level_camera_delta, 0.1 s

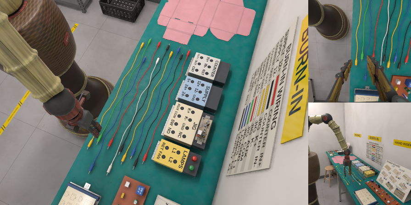R -294 782 215, -3 100 -2, 96 2 -27, 49. Base. Camera 895, -4 92 39, 100 5 0

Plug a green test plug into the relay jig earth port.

R509528503499511498500 B500500500
